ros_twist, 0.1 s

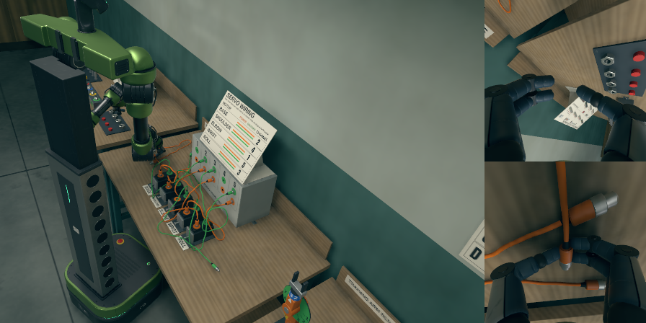R 429 90 -1, 1 12 -99, -93 36 4, 11, tips 0 -14 127, 12 14 130, -12 14 130. L 441 321 229, 66 10 -74, -52 77 -36, 30, tips 0 24 129, 12 -23 131, -12 -23 131. Base. Camera -805 -1293 1359, 69 42 -59, 59 -80 11

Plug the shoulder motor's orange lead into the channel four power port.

right_twist: {linear: {x: 0.002, y: 0.000, z: 0.028}, angular: {x: 0.00, y: 0.00, z: 0.00}}
right_gripper: {position: 0.000}
right_thumb: {thumb_x: 0.000, thumb_y: -0.010, thumb_z: 0.010}
right_index: {index_x: 0.000, index_y: 0.000, index_z: 0.000}
right_middle: {middle_x: 0.000, middle_y: 0.000, middle_z: 0.000}
left_twist: {linear: {x: 0.000, y: 0.000, z: 0.000}, angular: {x: 0.00, y: 0.00, z: 0.00}}
left_gripper: {position: 0.030}
left_thumb: {thumb_x: 0.000, thumb_y: 0.000, thumb_z: 0.000}
left_index: {index_x: 0.000, index_y: 0.000, index_z: 0.000}
left_middle: {middle_x: 0.000, middle_y: 0.000, middle_z: 0.000}
cmd_vel: {linear: {x: 0.000, y: 0.000}, angular: {z: 0.00}}
